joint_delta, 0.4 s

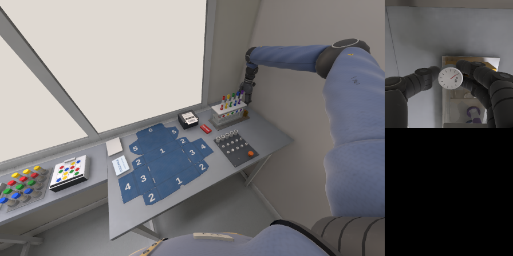R joints 102 39 -120 59 -74 19 -86, 950 -533 77, 1 0 -100, -96 -28 -1, 27, tips 0 -25 176, 15 21 177, -15 29 178. Torso joints 750. Base. Camera 140 -21 668, 70 -10 -71, -14 -99 -1

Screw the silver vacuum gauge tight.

R499502508504498498525486t500499500i500499500m500499500 B500500500
